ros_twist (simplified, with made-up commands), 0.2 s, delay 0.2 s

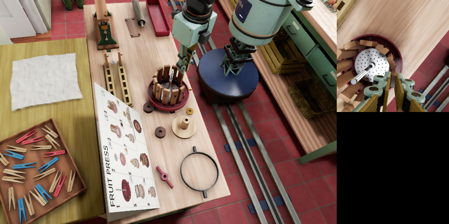R 616 410 161, 0 0 -100, -87 -50 0, 9. Camera 889 944 816, -21 -45 -87, -96 25 11

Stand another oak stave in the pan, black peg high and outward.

twist: {linear: {x: -0.001, y: 0.000, z: -0.023}, angular: {x: 0.00, y: 0.00, z: 0.00}}
gripper: {position: 0.000}
